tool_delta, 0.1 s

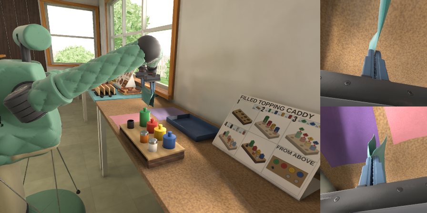R -43 282 1331, 6 100 3, -90 6 -43, 2. L -129 281 1511, 5 100 3, -90 6 -43, 2. Base. Camera 1235, 1 29 96, 100 -5 0

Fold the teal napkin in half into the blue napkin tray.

R536480495503501499501 L536482496503501498498 B500500500
